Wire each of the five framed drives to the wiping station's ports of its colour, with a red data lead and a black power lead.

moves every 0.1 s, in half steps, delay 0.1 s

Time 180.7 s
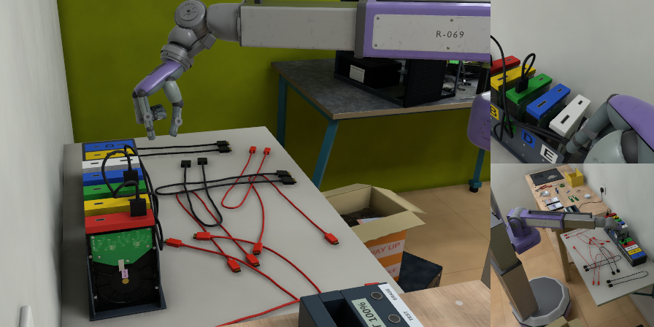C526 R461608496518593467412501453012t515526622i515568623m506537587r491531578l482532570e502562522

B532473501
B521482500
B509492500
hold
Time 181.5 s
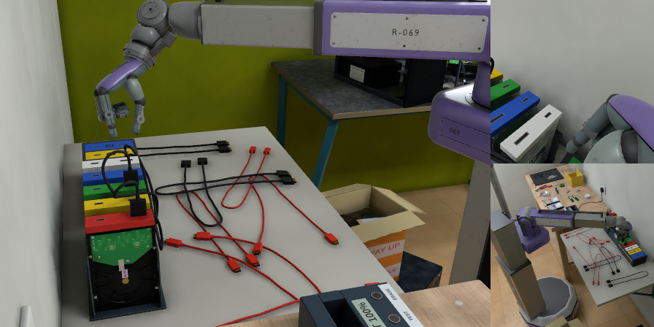C526 R446608498518593467412501453012t515526622i515568623m506537587r491531578l482532570e484562524

hold
hold
R511508524512504503500
R522518547528508507500
R533528571545514512500
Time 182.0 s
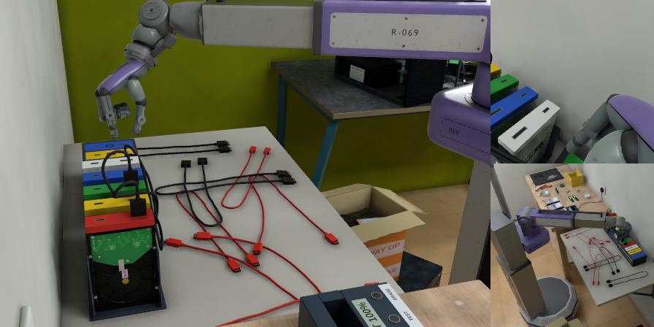C526 R446610500517594471411502454012t515526622i515568623m506537587r491531578l482532570e485562524

R539534579555518514500
R543538586560520516500
R542542589563520517500
R541546591565518516500
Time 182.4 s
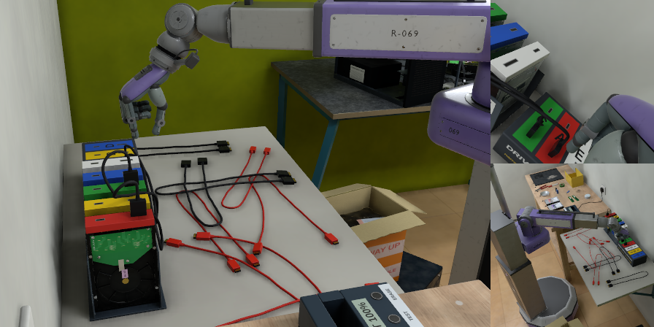C526 R454617517507600505406508467012t515526622i515568623m506537587r491531578l482532570e498563522

R541550591565518516500
R540552590562518515500
R538556586560520516500
R537564584558518515500
